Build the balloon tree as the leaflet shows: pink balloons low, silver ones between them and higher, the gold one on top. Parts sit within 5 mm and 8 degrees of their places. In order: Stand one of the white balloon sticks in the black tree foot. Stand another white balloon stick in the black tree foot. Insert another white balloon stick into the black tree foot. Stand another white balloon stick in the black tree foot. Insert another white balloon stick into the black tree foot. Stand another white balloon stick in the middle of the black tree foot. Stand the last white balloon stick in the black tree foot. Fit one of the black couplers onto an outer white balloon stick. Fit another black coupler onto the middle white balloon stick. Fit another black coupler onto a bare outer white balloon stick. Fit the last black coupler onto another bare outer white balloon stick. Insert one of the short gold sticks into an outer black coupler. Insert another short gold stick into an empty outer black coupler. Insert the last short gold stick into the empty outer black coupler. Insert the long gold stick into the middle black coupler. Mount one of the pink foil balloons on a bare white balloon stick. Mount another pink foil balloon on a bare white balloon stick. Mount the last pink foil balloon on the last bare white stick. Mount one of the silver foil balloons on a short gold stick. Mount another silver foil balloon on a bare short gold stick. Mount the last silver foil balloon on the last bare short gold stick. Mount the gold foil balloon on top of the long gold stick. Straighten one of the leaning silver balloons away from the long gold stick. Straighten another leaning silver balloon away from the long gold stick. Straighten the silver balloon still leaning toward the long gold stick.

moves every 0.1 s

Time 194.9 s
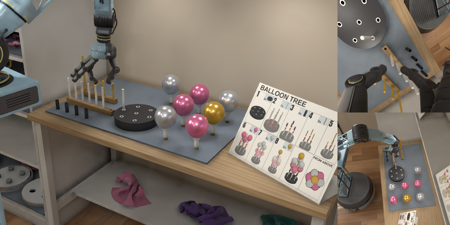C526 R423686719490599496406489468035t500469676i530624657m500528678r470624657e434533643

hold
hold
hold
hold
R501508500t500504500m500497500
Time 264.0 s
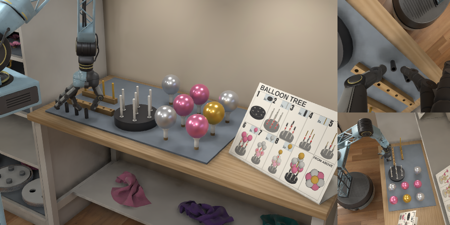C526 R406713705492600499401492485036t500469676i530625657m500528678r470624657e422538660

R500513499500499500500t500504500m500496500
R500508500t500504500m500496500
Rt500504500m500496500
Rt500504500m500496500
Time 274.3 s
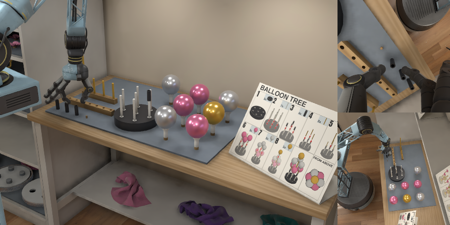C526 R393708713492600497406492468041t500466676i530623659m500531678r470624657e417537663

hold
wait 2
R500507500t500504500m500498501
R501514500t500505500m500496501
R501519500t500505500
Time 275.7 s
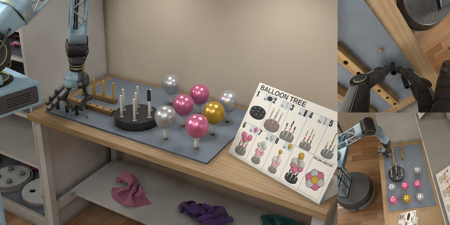C526 R393717713492600497406492468015t500479676i530623659m500517679r470624657e417544668

Rt500501500m500498499
Rt500508497i500500499m500486494r500497503
Rt500515493i500497503m500474487r500494505
R500499500t500521490i500493506m500467483r500493506
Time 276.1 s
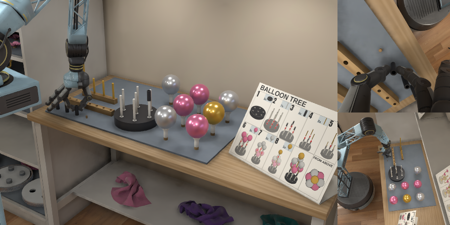C526 R393717713492600497406492468011t500481676i530620661m500515678r470622659e417544668

R500492500i500492506r500492506
R501484499t500521491i500492506r500492506
R506476498t500520491i500493505r500492506
R514472497i500493505r500492505
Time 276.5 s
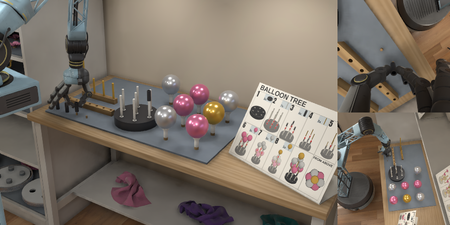C526 R394711713493600497406492468009t500482675i530612668m500515678r470613666e418540665

R526469494r500492505
R537468491r500492505
R543468489i500499500r500492505
R545470489i500501499r500492505
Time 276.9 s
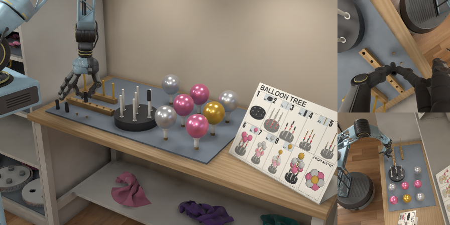C526 R408698710492600498406492468009t500482675i530606671m500515678r470604672e426532651

R546471489
R547472489i500497502r500496502
R547472489
R547473489
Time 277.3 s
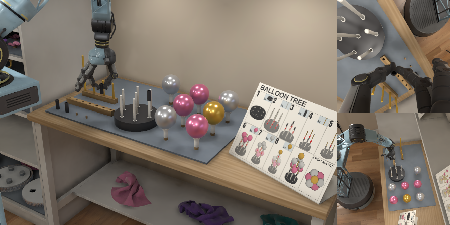C526 R427686706492600497406492468009t500482675i530605672m500515678r470597676e435527635

R547474488
R548475489i500500499r500498500
R547477489
R544479490i500499500
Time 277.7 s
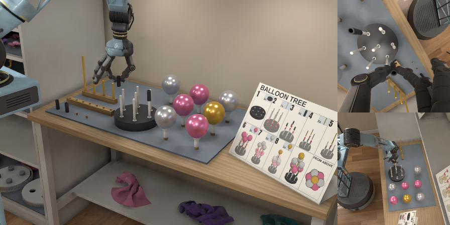C526 R446676702492600497406491467009t500482675i530603673m500515678r470595676e440525623

R538483491i500495502r500499500
R532487492
R524492494i500494503
R517497496i500495502
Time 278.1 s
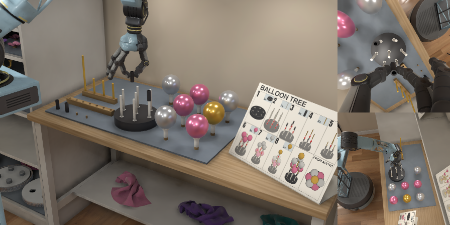C526 R460670699492600497406491468009t500482675i530598675m500515678r470594676e444525616

R509503498
R503507500
R500506501
hold
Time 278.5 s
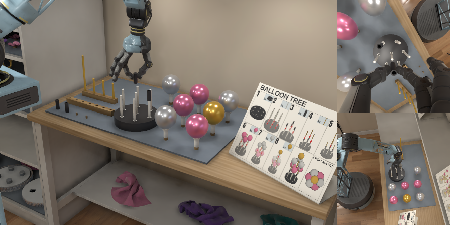C526 R463672698492600497406491468009t500482675i530594676m500515678r470594676e445526616

hold
hold
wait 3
R500508499
R499516499501500499500
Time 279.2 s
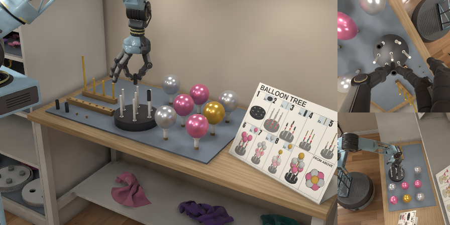C526 R463674698492600497406492468009t500482675i530594676m500515678r470594676e445527617

R499522500502500499500
R499521500
R500517500
R500512500
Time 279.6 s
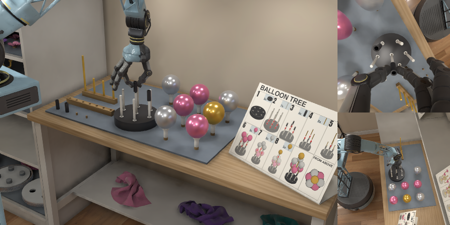C526 R462682698493600499406493467009t500482675i530594676m500515677r470594676e448530619

R500508500
R500506499
hold
R500501500
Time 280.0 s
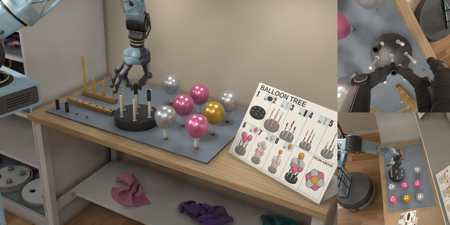C526 R462684698493600499406493468009t500482675i530594676m500515677r470594676e448532620

hold
hold
R500505500
R500510500
R500511500
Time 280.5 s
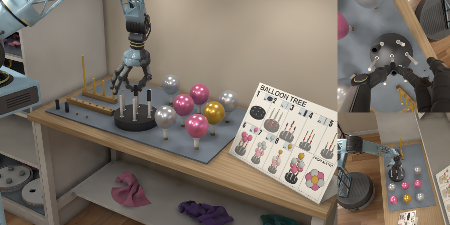C526 R463687698493600499406493467009t500482675i530594676m500515678r470594676e449533621

R500508500
R500504500
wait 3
Rt500510496m500483493
Rt500501500m500499500
Rt500499500m500501500
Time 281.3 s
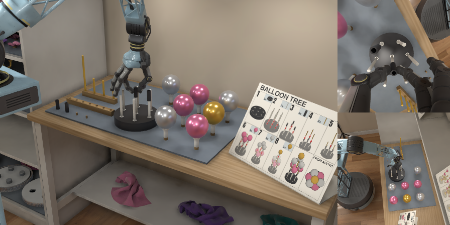C526 R463688698493600499406493467010t500481675i530594676m500515678r470594676e449534622

hold
Rt500499500
Rt500499500i500502499m500500499r500502499
Rt500495500i500504498m500505500r500504498
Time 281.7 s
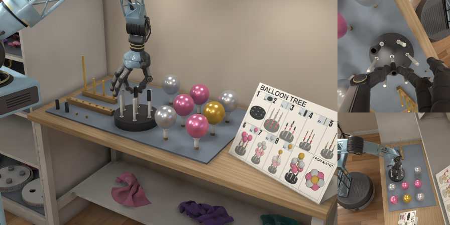C526 R463688698493600499406493467014t500480675i530594676m500517678r470594676e450534622

Rt500489500i500515492m500511500r500514493
Rt500486500i500517491m500514500r500522488
Ri500521487m500511500r500520488
Rt500494500i500517488m500506500r500515490
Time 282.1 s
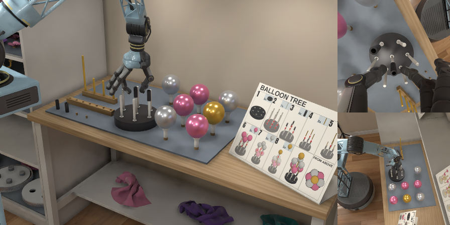C526 R463688698493600499406493467038t500468676i530612667m500529678r470614666e450534622

Ri500512491r500510492
hold
Ri500503497r500503497
R500496500r500502498
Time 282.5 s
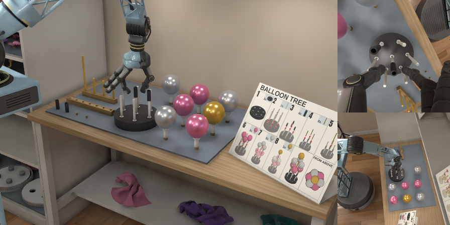C526 R463688698493600499406493467042t500466676i530624658m500531678r470623659e450534622

R500488500i500501499
R497478500500499500500i500504496r500504496
R493470502500497500500
R483469505500494500500i500504496
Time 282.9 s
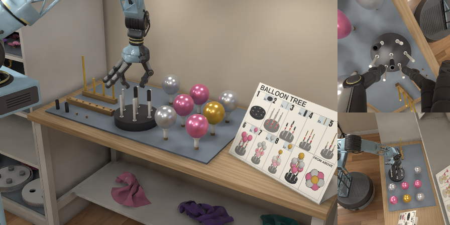C526 R461680698493600499406493466042t500466676i530622659m500531678r470622659e447530619

R469475510500491500500i500504496
R457486513499489500500i500503497
R450497516499488500500
R448505516499488501500
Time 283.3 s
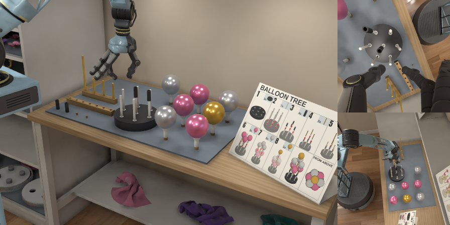C526 R445674703494600498412494453042t500466676i530622660m500531678r470622659e440524622

R449511515499488501500i500503497
R450515515500489501500
R450517516500490500500
R450519515500490500500
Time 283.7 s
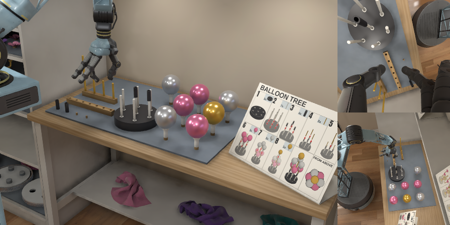C526 R424679709494600496421493439042t500466676i530621661m500531678r470622659e435525633

R451521515500490500500i500503497
R453523514500490501500
R453523514500490500500
R453524514500490500500i500503497
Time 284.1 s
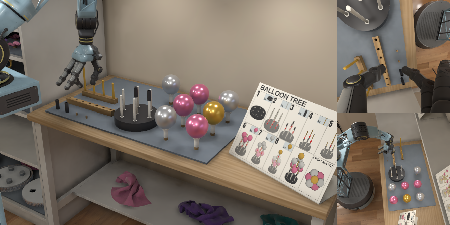C526 R404688714495600495431492428042t500466676i530620662m500531678r470622659e429531647

R454526514500489500500
R458527512500490500500i500503497
R463526511500491500500i500503497
R469523509500492500500i500503497
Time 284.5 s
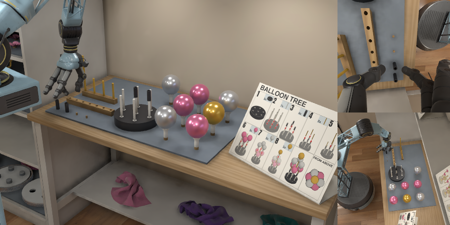C526 R387700719496600493442492419042t500466676i530618663m500532678r470622659e422538661

R478521507500493500500i500503497
R488518503500495500500
R495514501i500505496
R499508500i500506495
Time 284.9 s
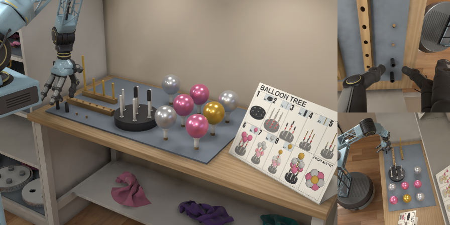C526 R380707721496600492448492415042t500466676i530616665m500532678r470622659e418544668

R500503500
Ri500505496
Ri500505496
Ri500505496
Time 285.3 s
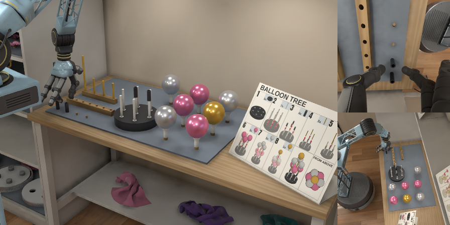C526 R380708721496600493448492415042t500466676i530621660m500532678r470622659e418545668

Ri500503497
R501500500500499500500
hold
hold
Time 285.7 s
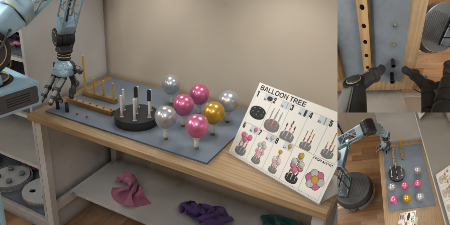C526 R380708721496600493449492415042t500466676i530624657m500532678r470622659e418545668

R500507500t500503500m500497500r500503497
R499514500t500504500m500496500
R500519499t500504500m500496500
R500518499t500504500m500496500r500503497
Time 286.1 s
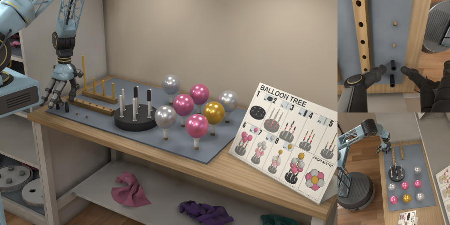C526 R380713721496600493449492415036t500469676i530624657m500528678r470621660e418548671

R500513500t500504500m500496500
R499508500t500504500m500496500
R500504500t500504500m500496500
Rt500504500m500496500
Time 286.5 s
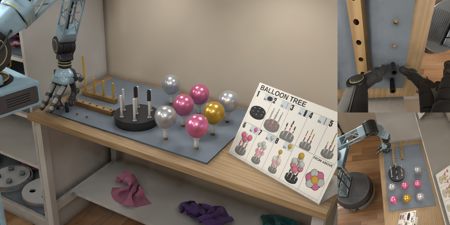C526 R380717721496600493449492415027t500473675i530624657m500524678r470621661e418551673

Rt500504500m500496500
Rt500504500m500496500
Rt500504500m500496500
Rt500504500m500496500
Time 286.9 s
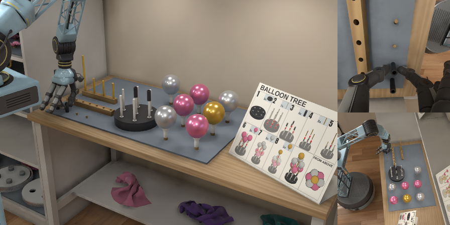C526 R380717721496600493449492415018t500478675i530624657m500519678r470621661e418551673

Rt500504500m500496500
Rt500504500m500496500
R500498499t500502499m500495498
R500492499t500510496i500495504m500483493r500501499
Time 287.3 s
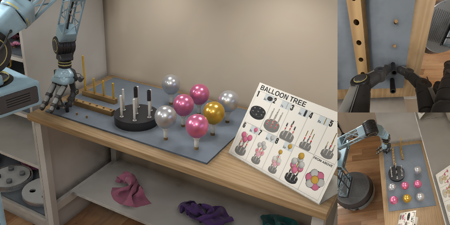C526 R380717721496600493449492415014t500480676i530624657m500517678r470621661e418551673

R501484499t500517492i500493506m500472486r500497502
R506476497t500520491i500492506m500469484r500493505
R514472494t500520491i500492506r500493505
R525469489i500492506r500496503
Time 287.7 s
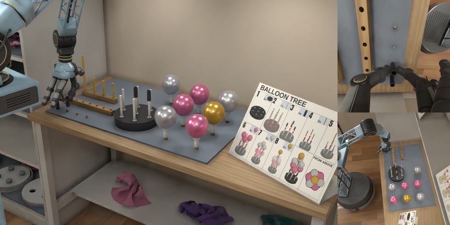C526 R383708720496600493449492415010t500481675i530616664m500515677r470610669e419544667

R535468482i500492505r500499501
R541468479i500492505
R543470479i500492505r500501499
R544471479i500492505
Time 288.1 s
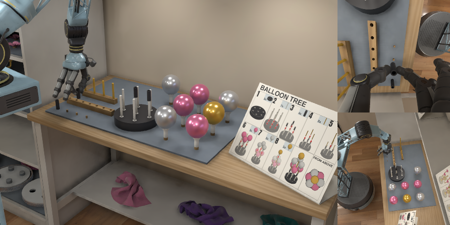C526 R399695712496600493449492415010t500481675i530607670m500515677r470608670e428534652

R544472478i500492505
R545473478i500491504r500497502
R546474478r500495503
R546475478
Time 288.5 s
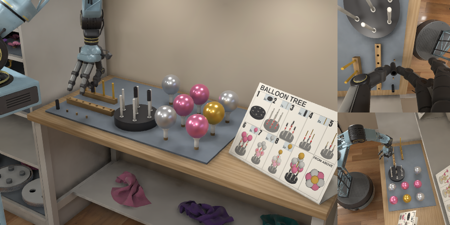C526 R417684704496600493449492415010t500481675i530596675m500515677r470606671e436527634

R545475478i500498501r500498501
R544476478r500498501
R542478480
R537483482
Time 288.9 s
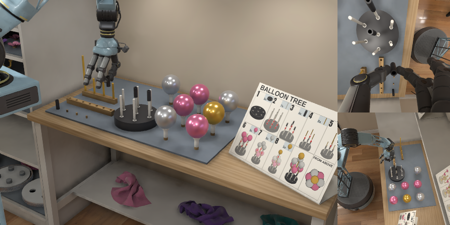C526 R436674695496600493449492415010t500481675i530595676m500515677r470603673e440522619

R531487485
R524492488r500498501
R517497492
R509503496
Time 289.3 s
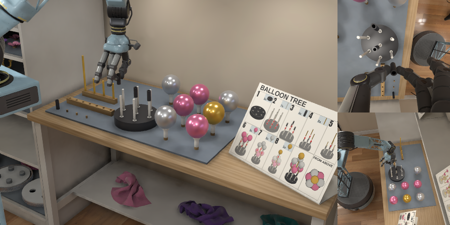C526 R446670690496600493449492415010t500481675i530594676m500515677r470601674e442521611

R503507498
R500506500
hold
hold
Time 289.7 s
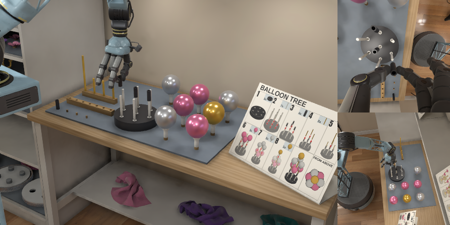C526 R447672690496600493449492415010t500481675i530594676m500515677r470601674e443522612

hold
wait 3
R500508499
R499516499
R499522500500500499500
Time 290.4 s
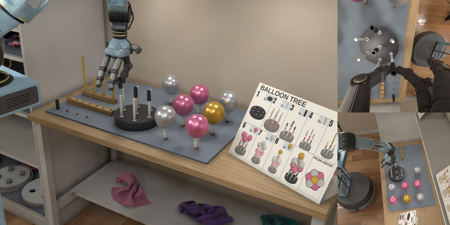C526 R447675690496600493449492415010t500481675i530594676m500515677r470601674e444524613

R499521500
R499516500
R500511500
R501509500
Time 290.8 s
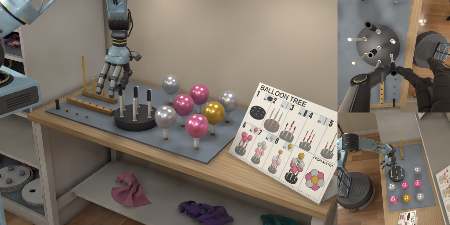C526 R447682690497600493449492415010t500481675i530594676m500515677r470601674e446527617

R500507500
hold
hold
R500500500
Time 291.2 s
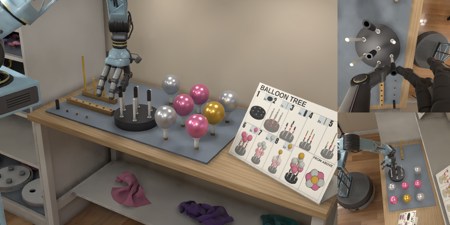C526 R447684690497600493449492415010t500481675i530594676m500515677r470601674e446528618

hold
R500501500
R500505500
R500510500
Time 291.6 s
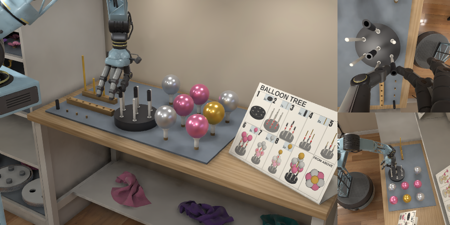C526 R447685690497600493449492415010t500481675i530594676m500515677r470601674e446529618

R500511500
R500508499
hold
hold
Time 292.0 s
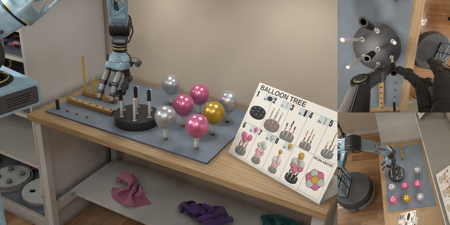C526 R447688690497600493449492415010t500482675i530594676m500515677r470601674e447531620

hold
Rt500515494m500477490r500499500
Rt500505498m500492497
Rt500499500m500500501r500501500
Rm500501500r500501500
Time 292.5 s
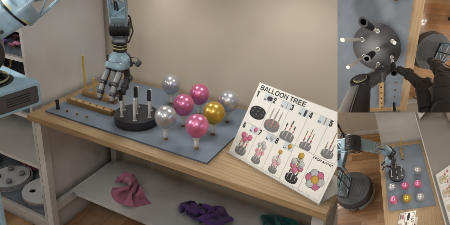C526 R447688690497600493449492415012t500481675i530594676m500517678r470600674e447531620

Rt500499500
Rt500499500m500500499
Rt500497500m500502499
Rt500492501i500510495m500508500r500508495
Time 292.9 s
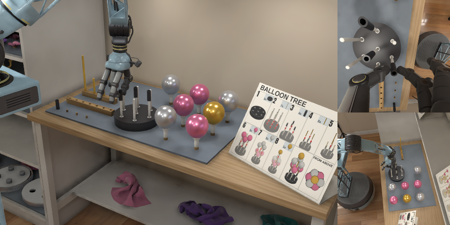C526 R447688690497600493449492415017t500478675i530595676m500519677r470601674e447531620

Rt500486500i500517491m500514500r500513492
Rt500488501i500517491m500512501r500513491
Rt500493501i500516489r500512491
Ri500514489
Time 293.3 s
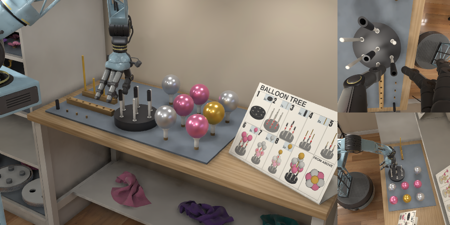C526 R447688690497600493449492415041t500467676i530614665m500531678r470613667e447531620

Rt500499500i500512491r500508494
hold
R500499500
R500493500i500501499r500505496
